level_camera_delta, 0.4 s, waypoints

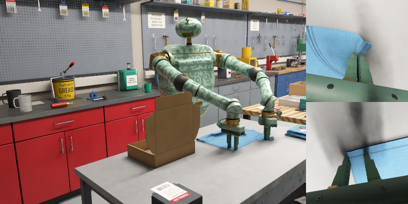R 393 511 1343, 1 100 -1, -64 1 77, 28. L 621 511 1469, -1 100 -1, 17 -1 -99, 4. Base. Camera 525, -1 19 98, 100 4 0

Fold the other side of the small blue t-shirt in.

R498503502500500500492 L500504501501500500496 B500500500
